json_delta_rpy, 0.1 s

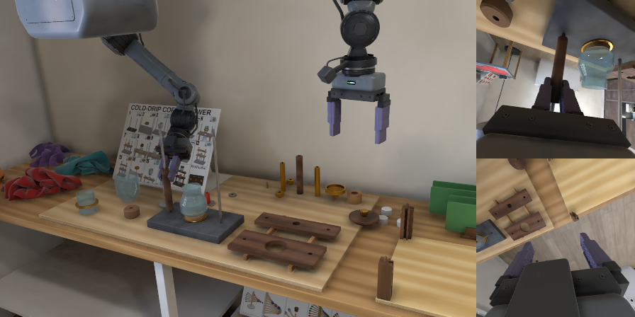R 303 -461 346, 0 0 -100, 0 -100 0, 94. L 214 104 152, -70 -38 -61, 49 -87 -1, 21. Base. Camera -488 -912 611, 66 67 -33, 70 -72 -7

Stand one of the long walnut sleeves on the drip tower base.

{"left": {"position": {"x": 0.0, "y": -0.1, "z": -2.9}, "grip": 0.00}}
